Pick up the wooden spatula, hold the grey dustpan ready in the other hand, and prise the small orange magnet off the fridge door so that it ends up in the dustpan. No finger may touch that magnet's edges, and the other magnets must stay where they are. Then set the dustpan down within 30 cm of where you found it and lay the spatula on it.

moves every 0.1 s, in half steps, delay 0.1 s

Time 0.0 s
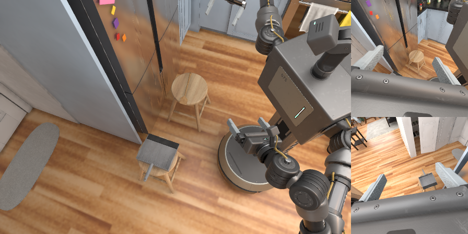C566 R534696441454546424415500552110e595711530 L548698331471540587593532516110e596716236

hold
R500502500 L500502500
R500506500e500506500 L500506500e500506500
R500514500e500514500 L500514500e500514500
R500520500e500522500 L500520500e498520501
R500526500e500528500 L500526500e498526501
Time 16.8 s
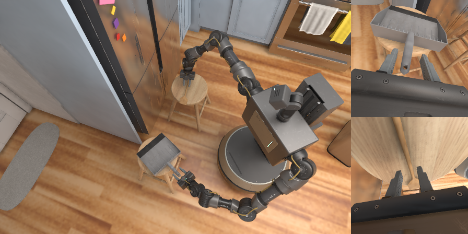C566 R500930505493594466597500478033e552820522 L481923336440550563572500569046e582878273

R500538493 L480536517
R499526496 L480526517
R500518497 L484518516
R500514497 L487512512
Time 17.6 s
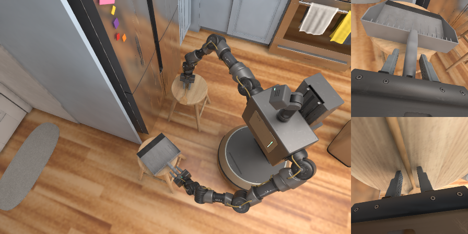C566 R500938503493594467598500478033e548825521 L476931340442550564574500567046e575877284

R500506497500500500500 L501502502500500500460
L500500500500500500460
L500498500500500500461
hold
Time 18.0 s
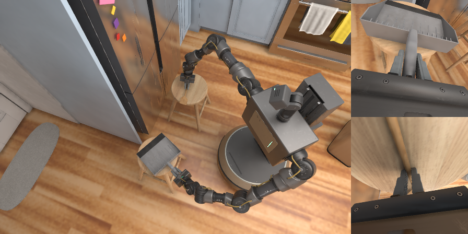C566 R500938503493594467598500478010e548825521 L476931340442550564574500567022e575877284

hold
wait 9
R499486498e504486502 L498486501
R498460497e505464504 L498472501e500494497
R490424497505496507500e516436508 L500448500e502494479
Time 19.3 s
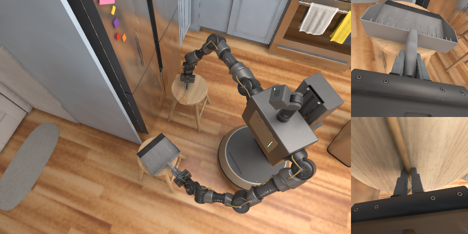C566 R500938503493594467598500478010e548824521 L476931340442550564574500567022e575876283

R481398491510492515500 L501434502503500500500
R459390480517484527500 L500418510504496499500
R445394475524478537500 L501408522508494497500
R438396475531474539500 L502406533509492496500
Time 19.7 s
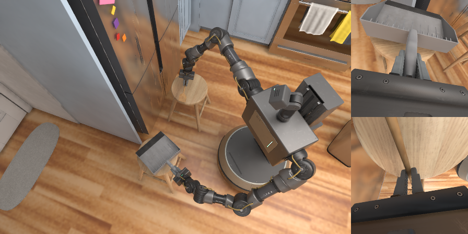C566 R496920501485595473598511484010e553810522 L476919341442552563573499568022e575874279

R439388477534474540500 L500406534509490496500
R440384479535476539500 L501408536508490494500
R444380481535476539500 L502410538508490494500
R450380484537476538500 L501410539507490495500
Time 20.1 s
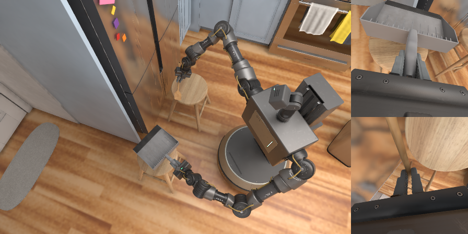C566 R483898497462592490592538507010e558799522 L476900348440553560568493573022e573869278

R453376489537476538500 L499410540507490495500e475476520
R457374491537476538500 L497410541505490497500
R460374492537476538500e530474501 L499412543503488500500
R464372494536478540500e534480503 L498410546499482506500
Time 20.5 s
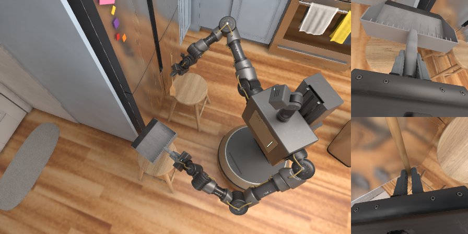C566 R473873494440580505576555535010e563790521 L476883356438555557561487578022e567863281

R467372494536480540500 L498412546497478512500
R469370495536480540500 L499412543495476521500
R474368494536482543500 L498412538494474526500
R478370494536484543500 L497412534493474527500
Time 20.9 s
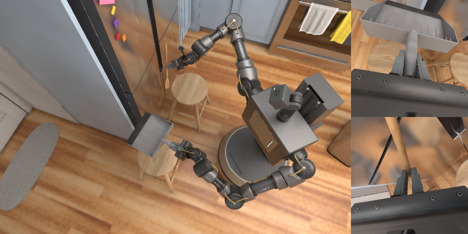C566 R466847493419558513553560560010e569785521 L475865365427552544548494587022e561856288

R481370494536486543500 L498404536492476530500
R486370490534488544500 L502404533489482530500
R489366488534492547500 L502402530489486530500
R493364483535496549500 L504400529491492529500e481448518
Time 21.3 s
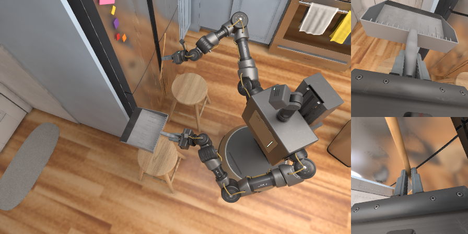C566 R462820492405528515528554579010e576785522 L475847372411538526532508595022e556849296

R496364478535498549500 L505400531491496529500
R502362472532504548500 L505402531490500527500
R506362467531510547500 L506400533487504527500
R509366457529518543500 L506402533487510527500
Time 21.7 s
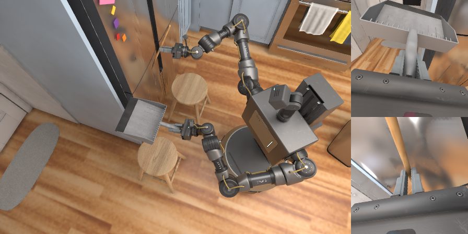C566 R461793488402492516512539591010e577792525 L475827378405523520525520595022e552837300

R512374452526524536500 L508404531489512525500
R511412460516522523500 L505432521493508517500
R507450473510514510500 L504460512497506512500
R506470478505510504500e403582471 L503476508499504508500
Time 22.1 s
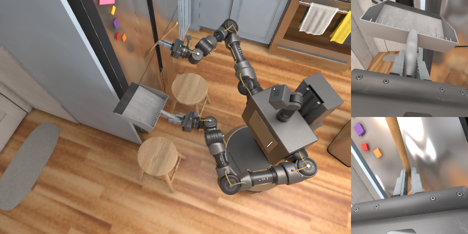C566 R463769480410466526517526595010e561802524 L477809384404510525527532591022e551823300

R508474487504510502500e366620446 L505476507499504508500e500488497
R508474487503512505500e340644408 L502480506499504506500e501492494
R503484493504512502500e353628391 L502482506499504506500e501490494
R503482490501512502500e395578408 L502476506499502508500
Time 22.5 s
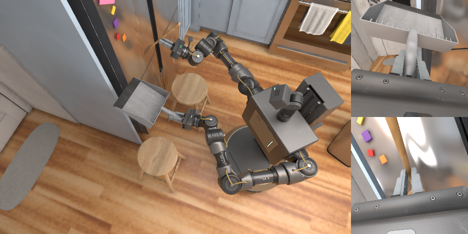C566 R465763477413462531523523595010e538823515 L477805386404507528529534589022e551820300

R510474486502512503500e442522443 L506474508499502508500
R511474485504512502500e467496472 L506474505499504508500
R510470476508518497500e454496449 L504468509498508511500
R507470465509526489500e430496412 L503454515498510514500
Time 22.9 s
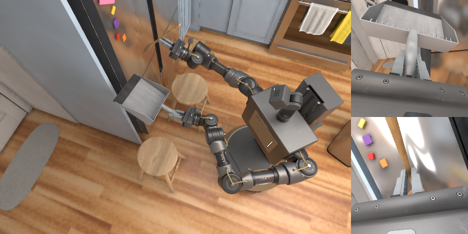C566 R466759475416460537531521593010e522832501 L477801387405504530530537588022e551816300

R508476460510528486500 L506452515497510512500
R509484469510520486500 L505462511497508510500
R507492485505512489500 L506474508499504508500
hold
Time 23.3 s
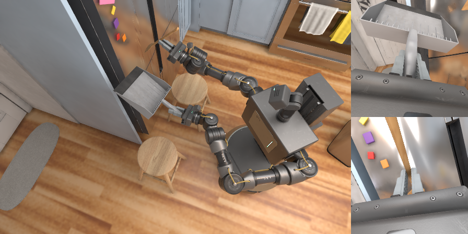C566 R467754468420465549548512587010e510830485 L478793390407499537533541585022e552810299

R499500498
hold
hold
hold
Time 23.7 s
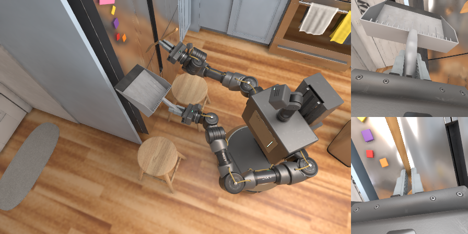C566 R467754468420467550550511586010e508830482 L478792390407498537533542584022e552809299

R501496502 L501498502501500504500
R499478506496498498500 L495498506502502506500
R497456510491498494500 L485498510503502508500
R495430513487498492500 L474500516504504509500
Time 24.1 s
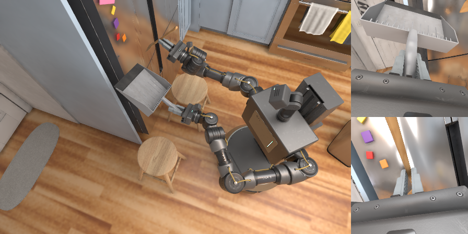C566 R466752469419469550549512586010e507829481 L477792391408496538533543584022e552809299

R497412517484498492500 L468500521505506511500e496504518
R502398520485500493500 L463500527505506514500
R506398518488500494500 L461502528505504514500
R493406515480498497500 L463500527505504514500
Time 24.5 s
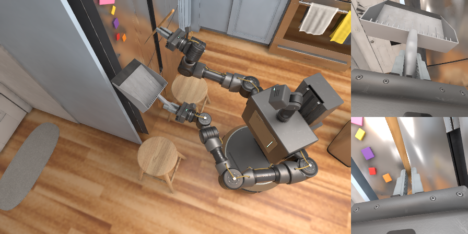C566 R465734472418479553550518585010e502815470 L470793396410488541533543584022e551809302

R476412507467494499500 L466500524507506513500
R456416497460494502500 L473498517504504509500
R447418491458498503500 L479498512502502506500
R447424491462504505500 L487494509
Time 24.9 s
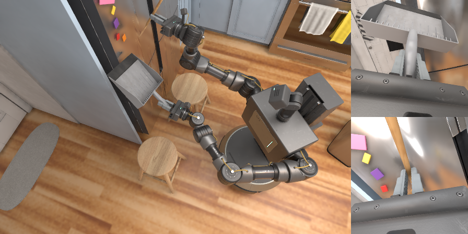C566 R459716473416492554548536580010e505792467 L463793401412482544533543584022e550810309

R451434493469506508500 L490496507502500503500
R459456495480504507500 L491494504
R467478499489502505500 L490496507
R472496503 L490494507
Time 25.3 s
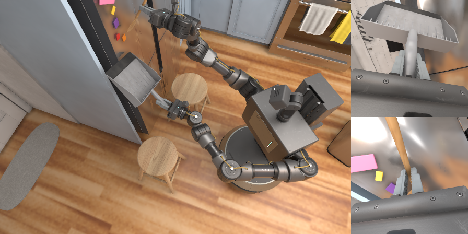C566 R450705472418500557549552570010e514773466 L461792402412481544533542584022e550810312

R475502506 L491494504
R478504504500500500500 L492494503
R478506504 L490496503
R481510501 L492498503
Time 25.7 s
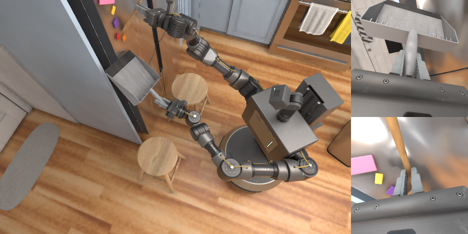C566 R445705473418500558549553569010e516771466 L460791403413480545533543584022e550810314

R486514498
R491516494
R493518493
R494518492
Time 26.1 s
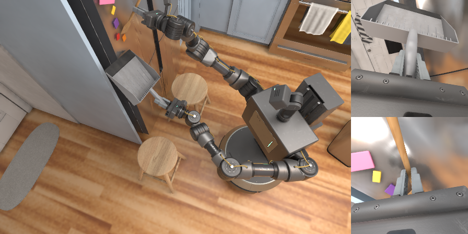C566 R443707473418500558549553569010e515772466 L459791403413479545533543584022e550810314

R494520492
R493522490
R492524489
R492524486
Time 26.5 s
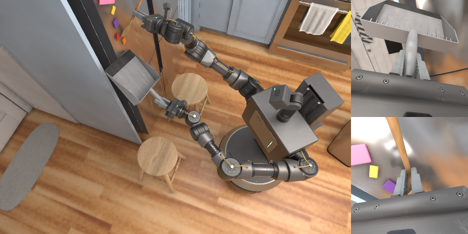C566 R442711471418500558549553569010e513776467 L459791403413479545533543584022e550810314

R492526486
R492526486
R492526486
R491528487
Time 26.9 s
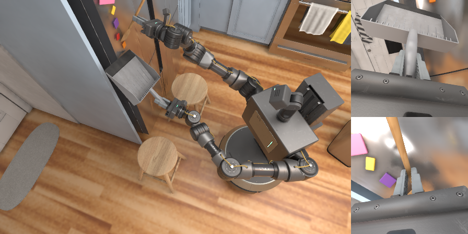C566 R441716468418500558549553569010e511780466 L459791403413479545533543584022e550810314

R491528487
R491528487
R493526487
R493524487
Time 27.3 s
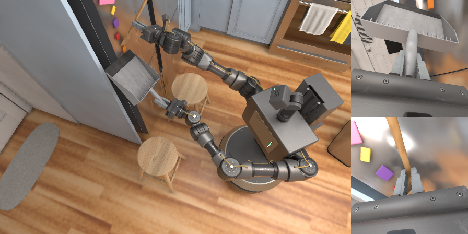C566 R440721465418500558549553569010e508784466 L459791403413479545533543584022e550810314

R492522489
R491522491
R493518493
R493520493
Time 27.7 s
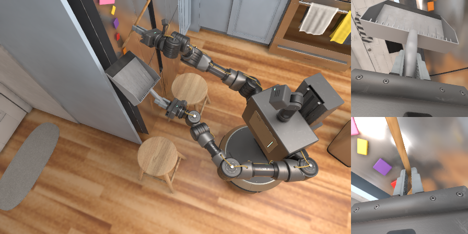C566 R439725463418499558549553569011e507787466 L459791403413480544533543584022e550810314

R494518492
R496514491
R500510493
R508504494
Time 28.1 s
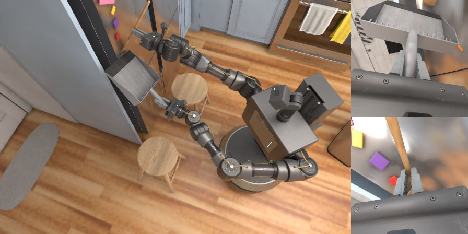C566 R438729461418500558549553569010e506789465 L459791403413480545533543584022e550810315

R521496495
R529484496
R534476500
R540468504
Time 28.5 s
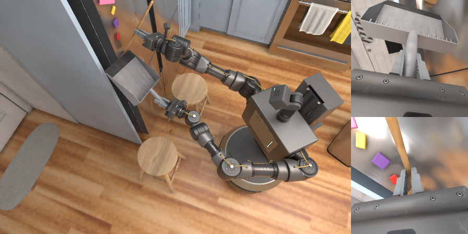C566 R442727460418500558549553569010e505790464 L459791403413480545533543584022e550810315

R543462506
R538466505
R527476503
R513488501
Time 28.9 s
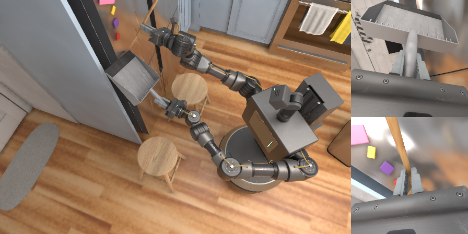C566 R450720461418500558549553569010e506787462 L459791403413480545533543584022e550810315

hold
hold
hold
hold
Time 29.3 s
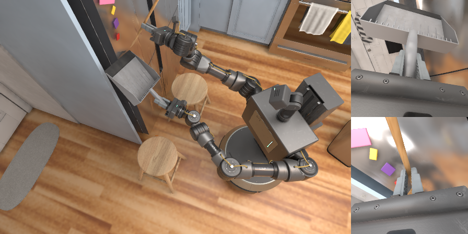C566 R451719461418500558549553569010e506785461 L459791403413480545533543584022e550810315

R502504496500496510500 L515500487499496496500
R504512492498488518500 L535506473497496492500
R507524483498480531500 L558520454494504492500
R509536471498472538500 L571542442491518491500
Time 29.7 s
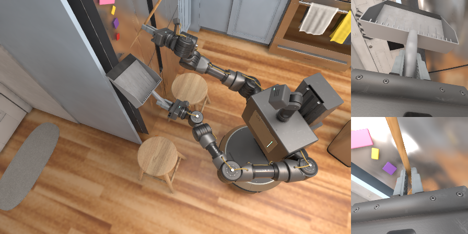C566 R452721460416493553540558571010e505789463 L463793400411485543533543584022e550809310

R505564459500466542500 L567574435486534490500
R502590452504464536500 L557596439483546493500
R494612447505468524500 L554612442479550495500
R486620449505474511500 L557612442476550497500
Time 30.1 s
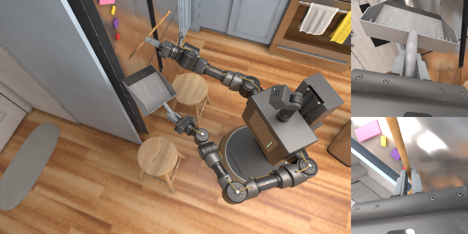C566 R452736451411470533507563577010e504810475 L476808388425497566556549567022e555813287

R480624448506480501500 L562612439476546500500
R474626450507486495500 L563612437475544503500
R469624453505488489500 L562608443476538505500
R465622458505490487500 L560606442477534506500
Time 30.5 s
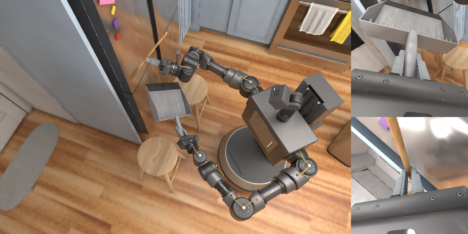C566 R448761441408468521497560580010e513819491 L488831376450511586573559535022e563819269

R461624459504492485500e518458519 L560606442480528510500
R462622464504494485500e510442507 L560606442480526510500
R460626465504494482500e501450494 L562606443481522508500
R457630467505494479500e493452483 L559604445483516507500
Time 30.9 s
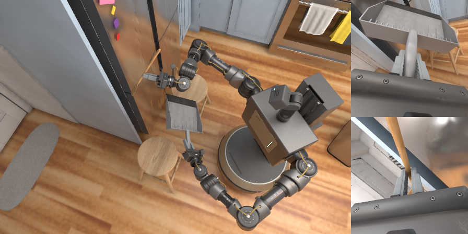C566 R442785433404476514497559581010e518810496 L500852364467524591574567509022e569823259

R454634474504496478500e490454473 L556610445485512503500
R457636474504494478500e483450466 L556612445486508500500
R460640479503494476500e482460461 L556614445488504497500
R464642484503494476500e481472460 L554618444489500491500
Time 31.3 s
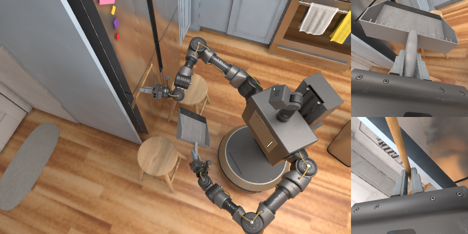C566 R433811427401490510503557582010e516800491 L511875353474535590573568495022e575827252

R470644489504496475500e475494459 L550616447492496486500
R477644492504496475500e474520467 L549618448493492480500
R486644498503494473500e480552492 L546618447497488475500
R495646503505494472500e489578513 L545618446501486470500
